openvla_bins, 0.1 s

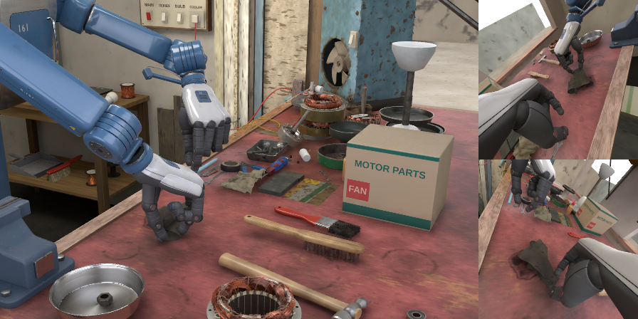R -140 147 1200, -4 91 41, 87 -17 46, 13, tips 21 42 177, 24 91 178, 7 62 106, -14 57 94, -30 56 84. L -114 6 1434, -9 95 30, -48 -30 82, 13, tips 21 -41 177, 30 -91 178, 1 -62 106, -15 -57 94, -31 -56 85. Camera 1452, 0 -94 -34

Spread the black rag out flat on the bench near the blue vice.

128 128 128 128 128 128 14 128 130 128 128 126 128 128 128 128 128 128 128 128 128 128 128 128 128 128 128 128 26 128 128 128 128 128 128 128 128 128 128 128 128 128 128 128
